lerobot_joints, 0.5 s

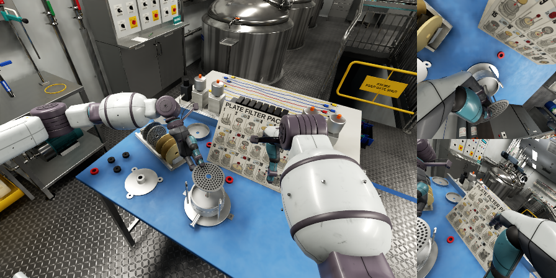R joints 137 72 -103 99 92 -58 7, 757 -431 250, 1 -1 -100, 94 35 0, 119, tips 21 -28 143, 30 144 145, 6 145 146. L joints 102 20 -76 85 122 -71 115, 662 -224 194, -52 -85 0, 0 0 100, 0, tips 22 -49 153, 29 -68 154, 6 -66 154. Torso joints 437. Base. Camera 243 -471 773, 65 34 -68, 48 -88 2
{"right_j1.pos": 137.0, "right_j2.pos": 72.0, "right_j3.pos": -103.1, "right_j4.pos": 99.2, "right_j5.pos": 91.9, "right_j6.pos": -57.8, "right_j7.pos": 7.0, "right_grip.pos": 100, "right_thumb_x.pos": 21.5, "right_thumb_y.pos": -27.6, "right_thumb_z.pos": 143.4, "right_index_x.pos": 30.3, "right_index_y.pos": 143.8, "right_index_z.pos": 144.6, "right_middle_x.pos": 5.9, "right_middle_y.pos": 144.5, "right_middle_z.pos": 146.0, "left_j1.pos": 102.1, "left_j2.pos": 20.4, "left_j3.pos": -76.0, "left_j4.pos": 84.6, "left_j5.pos": 121.9, "left_j6.pos": -71.0, "left_j7.pos": 114.8, "left_grip.pos": 0, "left_thumb_x.pos": 21.6, "left_thumb_y.pos": -48.8, "left_thumb_z.pos": 153.5, "left_index_x.pos": 29.3, "left_index_y.pos": -67.8, "left_index_z.pos": 154.4, "left_middle_x.pos": 5.7, "left_middle_y.pos": -66.3, "left_middle_z.pos": 154.5, "t1.pos": 437.1, "forward.pos": 0.0, "left.pos": 0.0, "turn_left.pos": 0.0}

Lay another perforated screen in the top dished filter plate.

{"right_j1.pos": 137.0, "right_j2.pos": 72.0, "right_j3.pos": -103.1, "right_j4.pos": 99.2, "right_j5.pos": 91.8, "right_j6.pos": -57.8, "right_j7.pos": 7.0, "right_grip.pos": 100, "right_thumb_x.pos": 20.9, "right_thumb_y.pos": -27.8, "right_thumb_z.pos": 143.7, "right_index_x.pos": 30.3, "right_index_y.pos": 144.6, "right_index_z.pos": 144.1, "right_middle_x.pos": 5.9, "right_middle_y.pos": 144.5, "right_middle_z.pos": 146.1, "left_j1.pos": 100.9, "left_j2.pos": 20.3, "left_j3.pos": -76.2, "left_j4.pos": 84.4, "left_j5.pos": 121.2, "left_j6.pos": -70.6, "left_j7.pos": 114.0, "left_grip.pos": 0, "left_thumb_x.pos": 22.6, "left_thumb_y.pos": -66.3, "left_thumb_z.pos": 147.3, "left_index_x.pos": 29.0, "left_index_y.pos": -57.4, "left_index_z.pos": 150.4, "left_middle_x.pos": 5.9, "left_middle_y.pos": -60.3, "left_middle_z.pos": 151.6, "t1.pos": 437.1, "forward.pos": 0.0, "left.pos": 0.1, "turn_left.pos": 0.0}
